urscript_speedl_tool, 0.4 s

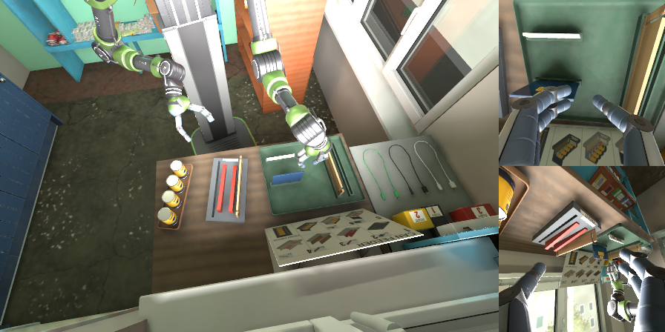R -233 734 540, 59 64 -50, 64 0 76, 109, tips 0 -63 146, 12 63 147, -12 63 146. L 206 791 404, -8 100 -1, 99 8 9, 31, tips 0 25 145, 12 -24 146, -12 -24 146. Base. Camera 1734, -3 90 44, 100 4 0

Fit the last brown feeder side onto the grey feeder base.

speedl(in_tool([0.000, 0.001, 0.000, 0.00, 0.00, 0.00]), a=5) # right
rq_move(34) # right
set_thumb([0.000, 0.000, 0.000]) # right
set_index([0.000, 0.000, 0.000]) # right
set_middle([0.000, 0.000, 0.000]) # right
speedl(in_tool([0.025, 0.221, 0.042, -0.01, 0.00, -0.10]), a=5) # left
rq_move(193) # left
set_thumb([0.000, 0.000, 0.000]) # left
set_index([0.000, 0.000, 0.000]) # left
set_middle([0.000, 0.000, 0.000]) # left
set_base([0.000, 0.000, 0.000])
